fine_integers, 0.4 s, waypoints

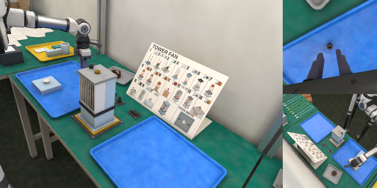R 742 184 76, 0 1 -100, -45 -89 -1, 28. Base. Camera 36 -550 607, 74 38 -56, 52 -84 13
74190,18432,7616,-30521,7189,-31,2850,0,0,0

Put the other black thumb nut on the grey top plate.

74258,18468,1995,-30509,7169,-67,2850,-13,6,0
